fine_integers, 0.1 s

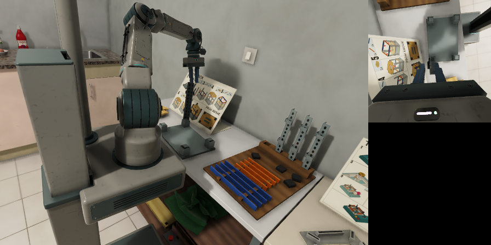R 511 343 294, 0 -25 -97, -100 -1 0, 24. Base. Camera -148 -513 604, 52 71 -47, 83 -54 11
51090,34265,29402,20950,-20813,2695,2355,0,0,0

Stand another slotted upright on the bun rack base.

52203,32426,33172,22077,-19728,2848,2355,-5,0,1
